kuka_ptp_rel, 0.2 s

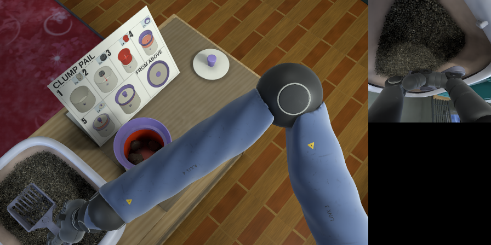R joints 123 17 -119 112 -38 -4 54, 771 163 146, 39 43 -81, -69 72 4, 0, tips 0 -3 165, 15 -28 116, -15 32 178. Torso joints 531. Base. Camera 444 -27 1173, 30 -26 -92, -65 -76 0

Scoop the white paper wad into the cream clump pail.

PTP_REL {A1 0.53, A2 4.51, A3 -1.58, A4 2.21, A5 1.27, A6 -0.83, A7 -3.42}
SET_base({forward 0.1, left 0.8, turn_left -0.05})
